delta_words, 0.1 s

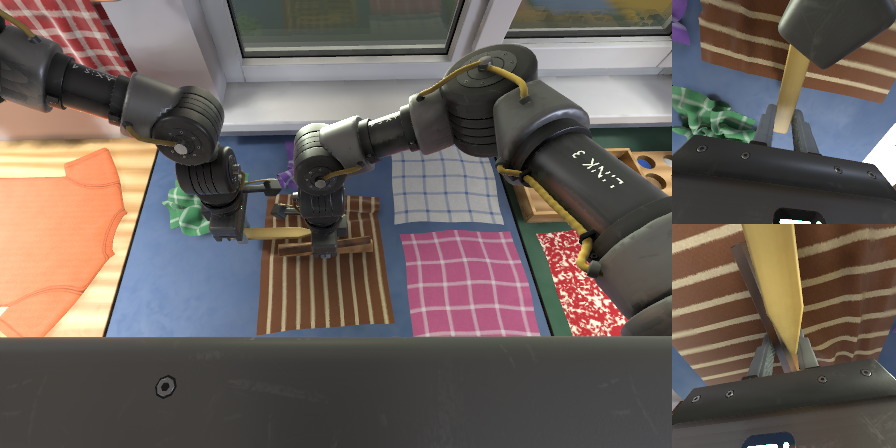R -24 670 301, 0 100 1, -6 -1 100, 28. L -192 612 307, 0 100 0, 3 0 -100, 23. Base. Head 0 62. Camera 1475, 0 88 47, 100 0 0

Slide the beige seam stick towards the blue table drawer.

R left 1 down 1 away 6 close 3 L right 0 tipaway 0 close 6 B500500500 E499500
